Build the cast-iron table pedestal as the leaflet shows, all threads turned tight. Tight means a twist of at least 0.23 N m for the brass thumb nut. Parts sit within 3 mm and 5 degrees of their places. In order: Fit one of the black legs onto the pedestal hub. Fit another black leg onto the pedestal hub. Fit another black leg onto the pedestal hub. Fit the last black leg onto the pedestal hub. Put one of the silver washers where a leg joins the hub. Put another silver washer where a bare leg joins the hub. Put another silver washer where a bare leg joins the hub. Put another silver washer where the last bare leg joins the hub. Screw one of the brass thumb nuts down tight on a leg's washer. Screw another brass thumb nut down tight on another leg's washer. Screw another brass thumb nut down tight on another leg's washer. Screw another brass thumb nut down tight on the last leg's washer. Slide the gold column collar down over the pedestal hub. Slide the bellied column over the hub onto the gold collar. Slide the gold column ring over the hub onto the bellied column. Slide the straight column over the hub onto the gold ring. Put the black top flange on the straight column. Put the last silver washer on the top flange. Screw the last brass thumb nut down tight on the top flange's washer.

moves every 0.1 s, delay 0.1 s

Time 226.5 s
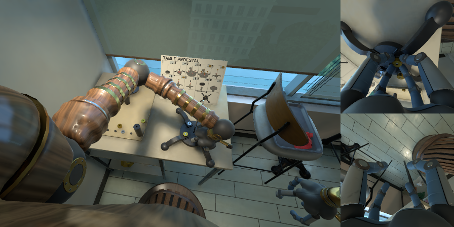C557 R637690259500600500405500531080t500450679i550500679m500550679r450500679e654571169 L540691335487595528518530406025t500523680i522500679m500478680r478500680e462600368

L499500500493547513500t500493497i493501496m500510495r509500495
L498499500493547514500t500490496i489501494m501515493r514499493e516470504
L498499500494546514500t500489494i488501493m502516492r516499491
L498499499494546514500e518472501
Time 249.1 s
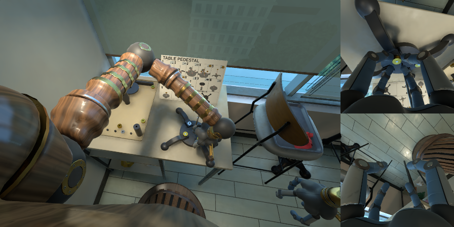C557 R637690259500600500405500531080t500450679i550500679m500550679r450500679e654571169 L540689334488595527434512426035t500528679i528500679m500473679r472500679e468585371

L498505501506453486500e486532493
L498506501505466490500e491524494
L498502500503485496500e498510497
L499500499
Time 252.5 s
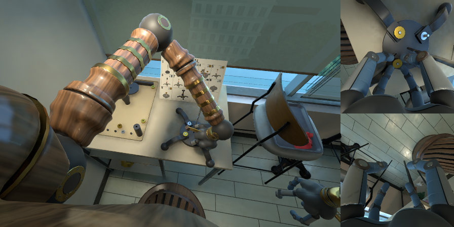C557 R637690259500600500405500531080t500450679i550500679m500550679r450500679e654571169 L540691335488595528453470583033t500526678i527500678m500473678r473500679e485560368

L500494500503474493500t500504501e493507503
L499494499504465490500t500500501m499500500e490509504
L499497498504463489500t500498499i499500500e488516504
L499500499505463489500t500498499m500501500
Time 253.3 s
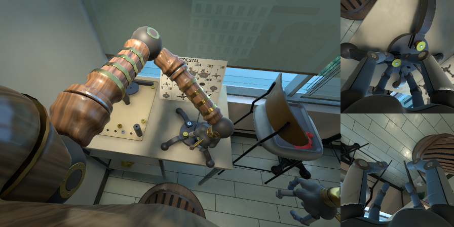C557 R637690259500600500405500531080t500450679i550500679m500550679r450500679e653571169 L540691335488596525401486508035t500528679i527500678m500473679r473500679e476571371

L497500501493489493500
L498500500494493495500
hold
hold
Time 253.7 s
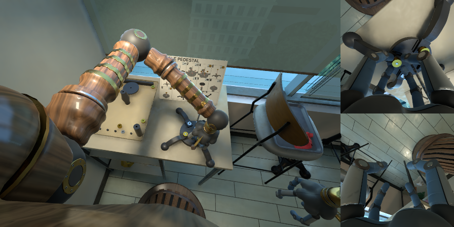C557 R637690259500600500405500531080t500450679i550500679m500550679r450500679e654571169 L540691335494599515400495493035t500528679i527500678m500473679r473500679e466574373

hold
hold
L499501500t500496500i496500500m500505500r504500500
L499502500
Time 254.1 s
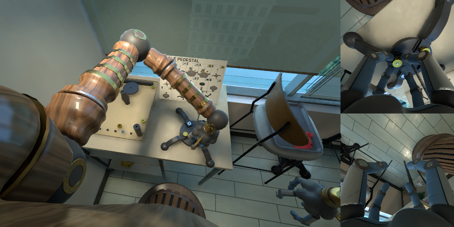C557 R637690259500600500405500531080t500450679i550500679m500550679r450500679e653571169 L540691335494599515400494494035t500527679i527500678m500473679r473500679e465574374

L499502499t500496500i496500500m500505500r504500500
L499500499499503501500t500496500i496500500m500505500r505500500
L499500499498520503500t500496500i496500500m500505500
L499500500498538505500t500499500i499500500m500501500r501500500e513482499
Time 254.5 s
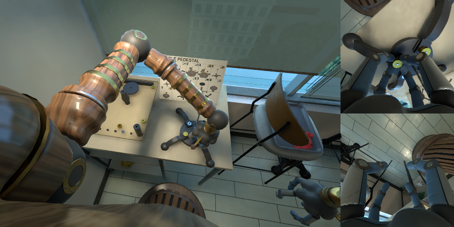C557 R637690259500600500405500531080t500450679i550500679m500550679r450500679e654571169 L540692335493599514400493500025t500523679i523500679m500478680r477500679e465575373

L499500500498531504500t500493496i490501494m502511494r510499494
L499500500499512502500t500484491i478503487m503523486r522499487
Lt500480488i472503482m503528482r526499483
Lt500482489i474504484m503526484r524499486
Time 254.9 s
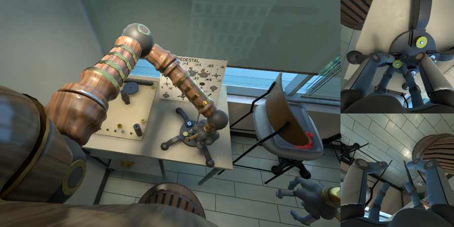C557 R637690259500600500405500531080t500450679i550500679m500550679r450500679e653571169 L540692335493599514407489534022t500522679i522498678m499480678r480500678e468569373

L498498499500501500500t500481489i473504484m503526484r524499486
L498498499500517502500t500480487i471504481m502529481r526499483
L498498499498536505500i470504481m503530481r527499483e512483498
L499498500498533505500t500480488i471506482
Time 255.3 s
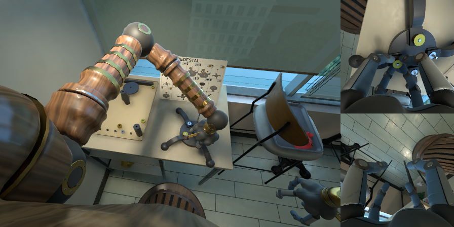C557 R637690259500600500405500531080t500450679i550500679m500550679r450500679e654571169 L540692335494599514414487550021t500521678i520497677m497480678r480502678e469569373

L499498500499516502500i472508482m508529481r528496482
Li473510482r527494482
hold
Li473508483m507528482r526495484
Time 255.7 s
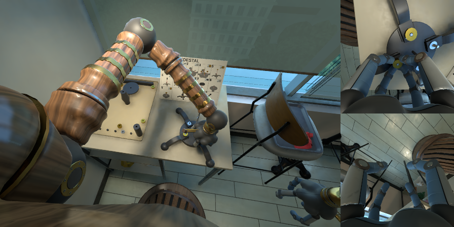C557 R637690259500600500405500531080t500450679i550500679m500550679r450500679e654571169 L540693335494599514428486568020t500521678i520496677m495481678r480503677e471565373

Lt500490495i487504493m504514493r513497493
Lt500501500i499500500m500501500r500500501
Li501500500m500499500r499500500
Lt500501499i501501499m501499499r499500499
Lt500501499i501501499m501499499r498500499
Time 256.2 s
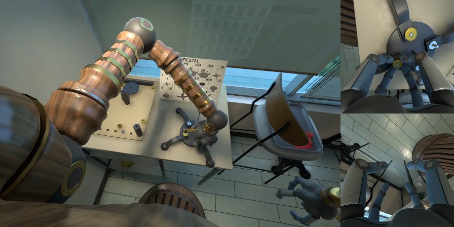C557 R637690259500600500405500531080t500450679i550500679m500550679r450500679e654571169 L540692335494599514428486568025t500523678i522495678m495479679r478504678e471565373

Lt500503499i502501499m501498499r497500499
Lt500503500m500498499r497500500
Lt500501501i502501500m500498500
L499498499501487499500t500500501m501497501r499499501
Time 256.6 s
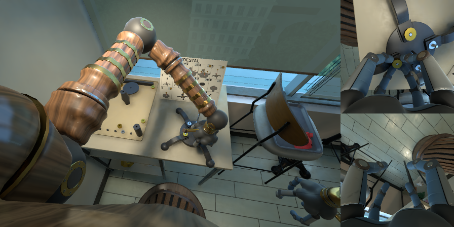C557 R637690259500600500405500531080t500450679i550500679m500550679r450500679e654571169 L540692335494599514428486568030t500526678i524496677m495477677r476503677e471565373

L499497499503467496500t500501501i502502501m503497501r498498501e495511501
L499497499503455493500i502503501m503497501r498497501
L498498499503453493500m503498501r498498501e486520502
L498499500503458494500t500501500
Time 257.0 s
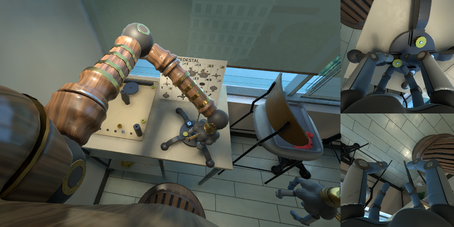C557 R637690259500600500405500531080t500450679i550500679m500550679r450500679e653571169 L540691335493599514403490524033t500527679i526498678m498473679r474501678e468569373

L499500499502476496500i501501501
hold
hold
hold
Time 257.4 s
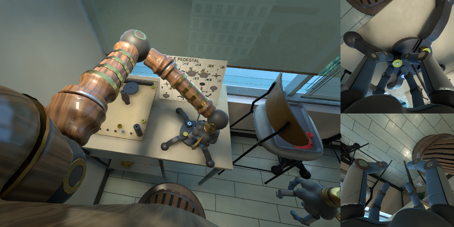C557 R637690259500600500405500531080t500450679i550500679m500550679r450500679e654571169 L540691335494599514400495494035t500527679i527500679m500473679r473501679e465575373

L498501500t500496500i496500500m500504500r503499500
L498502500t500495500i494500500m500505500r505499500
L499502500t500495500i494500500m500506500
L499500500500503501500t500495500i494500500m500506500r505500500
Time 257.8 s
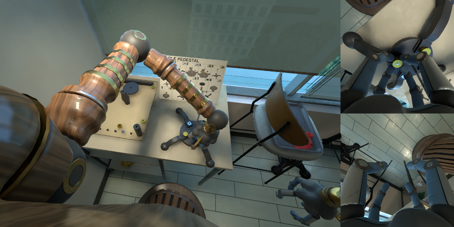C557 R637690259500600500405500531080t500450679i550500679m500550679r450500679e654571169 L540692335494599514400494494027t500523679i524500679m500476679r476500679e465575373

L499500500499520503500t500501500i499500500m500506500r505500500e510489499
L499500500498538505500t500501500m500502499r502500500
L499500500498531504500t500491496i488502494m502511494r510499495
L498500500499512502500t500481491i476504487m503521487r521499487
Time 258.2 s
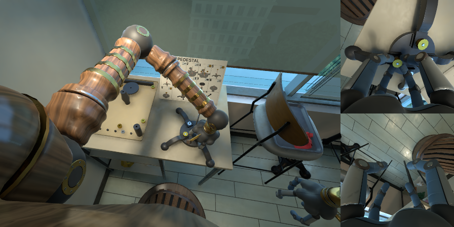C557 R637690259500600500405500531080t500450679i550500679m500550679r450500679e654571169 L540692336494599514405490529025t500524680i523497680m498480680r478501680e468571373

Lt500477487i470506481m503527482r527499482
Lt500477486i468507480m504529481r527499482
L498499499t500480489i471507483m504526484r524500485
Lt500492496i488503494m502511494r510500495
Lt500501500i501500500m500499500r499500500
Lt500501500i501500500m500499500r499500500
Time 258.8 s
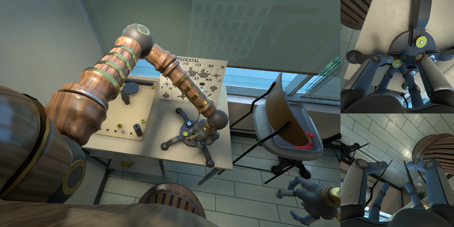C557 R637690259500600500405500531080t500450679i550500679m500550679r450500679e653571169 L540692335493599514406489534022t500522679i521495679m497481678r481499678e468570373

Lt500502500i502501500m500499500r499500500
Lt500502500i502501500m501499500r498500500
Lt500504500i504501500m501497500r497500500
Lt500502500i504501500m501497499r497500499
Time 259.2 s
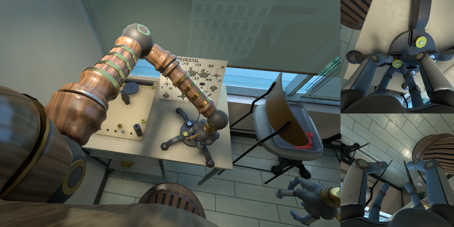C557 R637690259500600500405500531080t500450679i550500679m500550679r450500679e654571169 L540692335493599514406489533027t500525680i524495679m497478679r478499679e468570373

Lm501497499
Lm500499500r499500500
L499499499500499500500i502500500
L499499499501483498500e499504500
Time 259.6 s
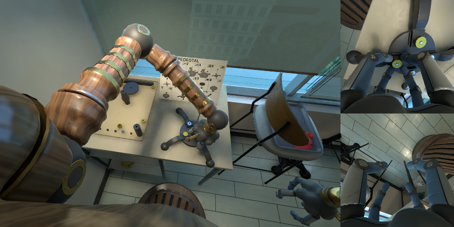C557 R637690259500600500405500531080t500450679i550500679m500550679r450500679e654571169 L540692335493599514406489533032t500527680i527495679m498475678r475499678e468570373

L499498499503463495500i500501500m500499500
L499498500503468495500i499503500m501499500r500501500
L498498500501486497500i498503500m502499500r499501500
Lt500499499i499503500
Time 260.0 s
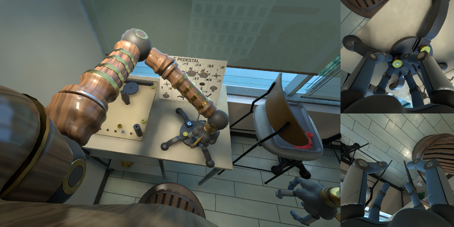C557 R637690259500600500405500531080t500450679i550500679m500550679r450500679e654571169 L540692335493599514400493496033t500527680i528497679m498474679r475499678e466574373

Li499502500
hold
Lm501500500
L499500500t500496500i496500500m501504500r503500500
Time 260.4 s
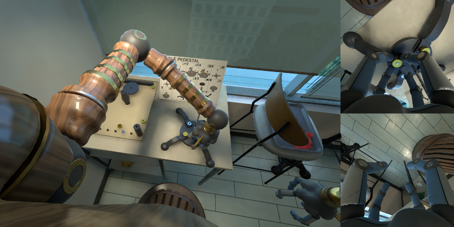C557 R637690259500600500405500531080t500450679i550500679m500550679r450500679e654571169 L540692335493599514400494494032t500526679i527500679m499474679r474500678e465575373

L499501500i495500500m500505500r504500500
L499502499501500500500t500495500i495500500m500505500
Lt500501500i499500500m500505500r504500500
L499500499500506501500t500501500m500505500r504500501
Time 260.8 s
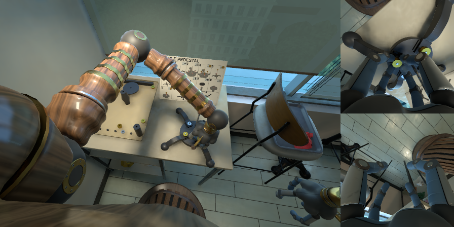C557 R637690259500600500405500531080t500450679i550500679m500550679r450500679e654571169 L540692335493599515400494494025t500523679i523500679m500478679r477500678e465575373

L499500500498524504500m500500499r504500500e510489499
L499500500497537506500t500492497i490500495m501509495r507500496
L499500499498527504500t500484492i478502488m502520488r518499488e510486499
Lt500477486i468504480m502530480r528497480
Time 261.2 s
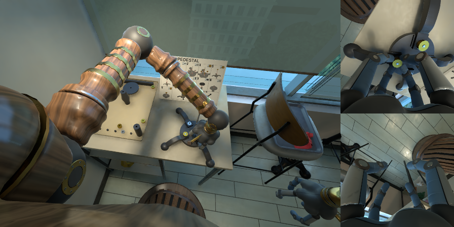C557 R637690259500600500405500531080t500450679i550500679m500550679r450500679e654571169 L540692336493599515404489525024t500524679i523497679m498480679r479502679e468571373

L498499499t500477487i468506480m504530480r528496481
Lt500478487i469508480m505529481
L498499499500504500500m506529481
L498499499499521503500i469509481r527496482
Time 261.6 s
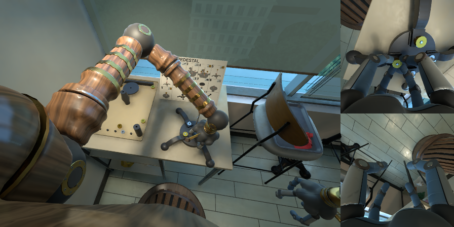C557 R637690259500600500405500531080t500450679i550500679m500550679r450500679e654571169 L540693335493599514406488533021t500521678i521495678m497481678r481502678e469569373

L498498499498537505500i469510481m507529481r528495482e511485498
L498498499498530504500i470512481m509529482
L498498500500513502500i470514481m511528482r527493482
L498498500
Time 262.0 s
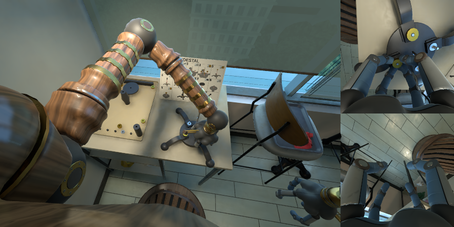C557 R637690259500600500405500531080t500450679i550500679m500550679r450500679e653571169 L540693335494599514426486566020t500522678i520494678m494482677r481503677e471565373

Li470516481m513527482r526491482
Lt500481489i474514484m511524485r523493485
Lt500492496i489504495m504510495r510498495
Lt500501500i500499500m499500500r500502500
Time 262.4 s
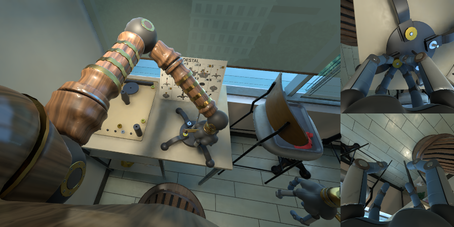C557 R637690259500600500405500531080t500450679i550500679m500550679r450500679e653571169 L540693335494599514428485567020t500522678i521494678m494482677r482501677e472565372

Lt500501500i501500500m500499500r499502500
Lt500501500i502501500m501499500r499501500
Lt500502499i502501499m501499499r498501499
Lt500504499i504502499m501496499r496501499
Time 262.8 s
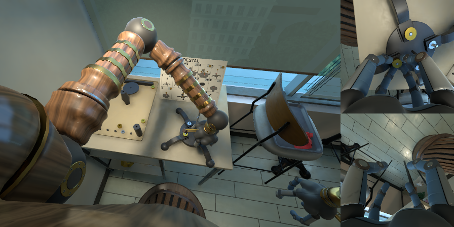C557 R637690259500600500405500531080t500450679i550500679m500550679r450500679e654571169 L540692335493599515428485568025t500524679i523492678m493479678r479502678e472565373

Lt500506500i507505500m505491500r492500500
Li506506501m505489501r493498502
Lm505494501
L499499499500499500500i501503501
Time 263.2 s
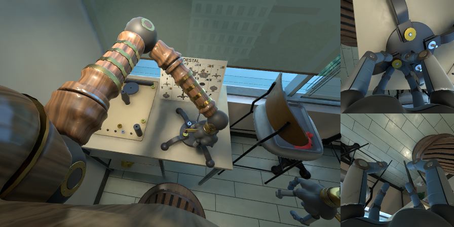C557 R637690259500600500405500531080t500450679i550500679m500550679r450500679e654571169 L540692336493599515428485568039t500530679i530498678m498471678r472501678e472565372

L499498499501484498500m502499501r499499500
L499496499502464494500e490512502
L499496500503454493500e488516502
L498498500504452493500m500501500e489520501
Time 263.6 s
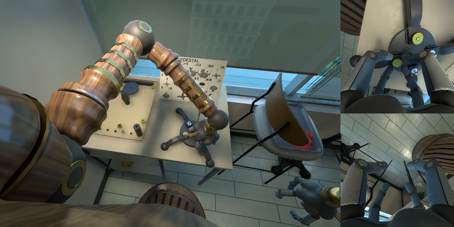C557 R637690259500600500405500531080t500450679i550500679m500550679r450500679e653571169 L540691335493599514408488538041t500530679i530500679m500469679r470500679e470567373

L499499499503461494500
L499500499501481497500
hold
hold
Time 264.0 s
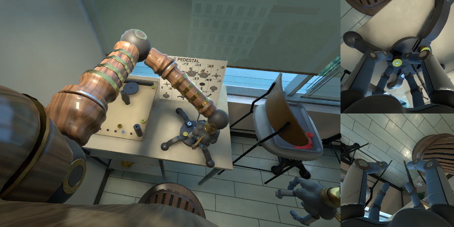C557 R637690259500600500405500531080t500450679i550500679m500550679r450500679e654571169 L540691335493599514400494494040t500530679i530500679m500470679r470500679e466574373

hold
L498501499t500495500i494500500m500505500r505500500
L498503499501500499500
L498503499t500495500i494500500m500505500r505500500
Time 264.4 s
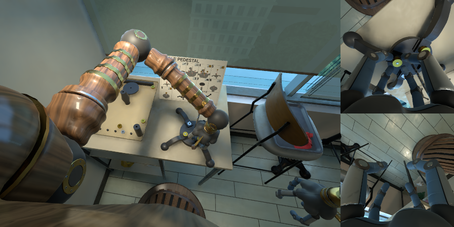C557 R637690259500600500405500531080t500450679i550500679m500550679r450500679e654571169 L540692335493599514400494494035t500527679i528500679m500472679r472500679e466574373

L498501499500500500500t500495500i494500499m500505500r505500500
Lt500495500i495500500m500505500r505500500
L499500500500503500500t500495500i500501500m500506500r505500500
L499500500499521503500t500501500m500506500r501500500e508488500
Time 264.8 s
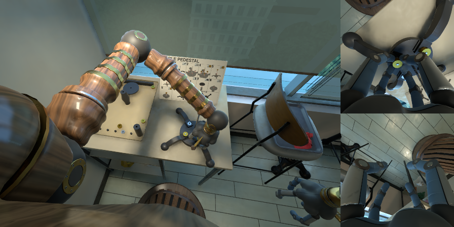C557 R637690259500600500405500531080t500450679i550500679m500550679r450500679e654571169 L540692335494599515400494495025t500522679i522500679m500478679r477500679e466575373

L499500500498538506500t500495497i492500496m500507496r508500496
L499500500498530505500t500486492i479501489m501518488r519500489
L499500500499512502500t500478487i469501481m503528481r528499482
L499499500t500477487i468503480m505529481r530498481
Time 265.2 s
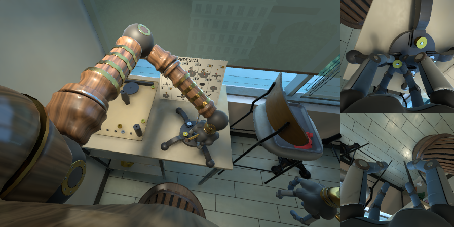C557 R637690259500600500405500531080t500450679i550500679m500550679r450500679e653571169 L540692335493599515406489533021t500521679i521498678m497480678r480502678e469570373

Lt500478487i470505481m506529481r529497481
Lt500483490i475504485m504524485r524497485
Lt500493496i490502495m502510495r510499495
Lt500501500i501500500m500499500r499500500
Lt500501500i501500500m500499500r499500500
Lt500501500i501500500m500499500r498500500
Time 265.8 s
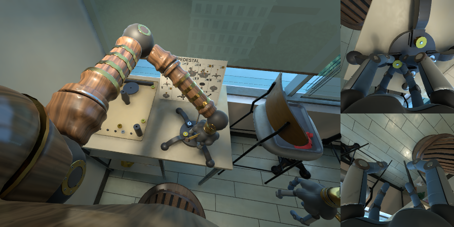C557 R637690259500600500405500531080t500450679i550500679m500550679r450500679e654571169 L540692335493599515407489534024t500523679i522497679m496479679r478502679e469570373

Lt500502499i502500499m500498499
Lt500503499i503500499m500497499r497500499
Lr498500500
L498499499500497499500t500501500
L498498499501480497500i501501501m501498501r498499501e497506500
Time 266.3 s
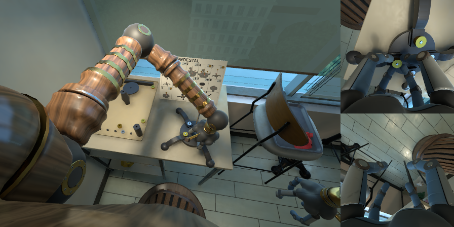C557 R637690259500600500405500531080t500450679i550500679m500550679r450500679e654571169 L540692336493599515407489534030t500526678i525497678m496476678r476502678e469570373

L499497499503463494500i501502501m503498501
L499498499502469495500t500500501i501502501
L498499500501487498500i500502500r499499500
Lm501499500
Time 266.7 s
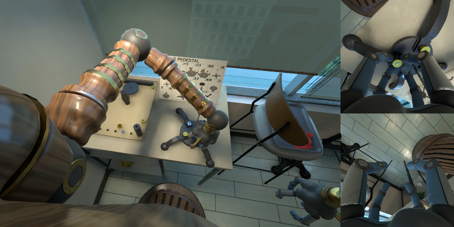C557 R637690259500600500405500531080t500450679i550500679m500550679r450500679e654571169 L540692335494599515400494496032t500526678i526499679m499474678r474501679e465574373

Li500501500
L499499499
hold
L499499499
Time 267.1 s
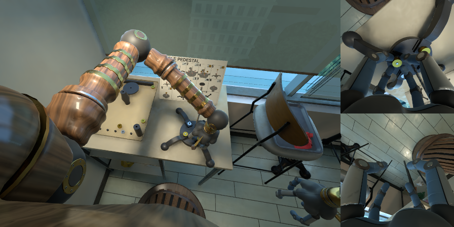C557 R637690259500600500405500531080t500450679i550500679m500550679r450500679e654571169 L540692336493599515400494494033t500526679i526500679m499473679r474500679e465575373

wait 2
L499501498t500495500i496500500m501504500r504500500
L499502498r505500500
L498501499t500494500i495500500m500504500r505500500
L498500500499504500500t500500499i495500500m500505500r505500500
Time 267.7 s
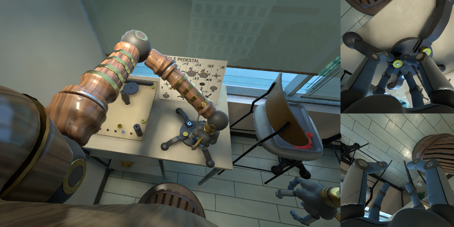C557 R637690259500600500405500531080t500450679i550500679m500550679r450500679e654571169 L540692335493599515400494494028t500523680i524500679m500476679r476500679e466575373

L499500499498521503500i498500500r500500499e508487500
L499500499498538505500t500495498i496500498m500503499r505500498
L499499499498530504500t500486494i484501491m500515491r517499491
L499499500499511502500t500479489i474501483m501525483r528499483
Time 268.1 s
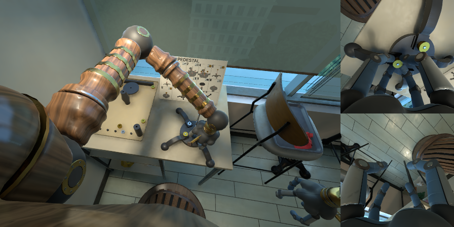C557 R637690259500600500405500531080t500450679i550500679m500550679r450500679e654571169 L540692335494599515403490524024t500523679i521499679m499479679r477501679e468570373

Lt500479487i473503482m502527482r530498481
Lt500477486i471504481m503529481r532498479
L500498500500502500500i472504482r531497480
L500498500499519502500e509490498
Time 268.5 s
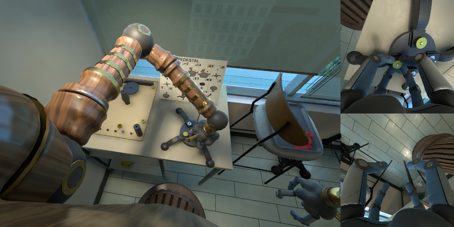C557 R637690259500600500405500531080t500450679i550500679m500550679r450500679e654571169 L540692335493599514406489534021t500520678i519497677m498480678r479502678e469570373

L500498499498537505500m504529481
L500498500498532504500
L500498500499515502500i473507483m508529482r531494480
Li474509483r531492480
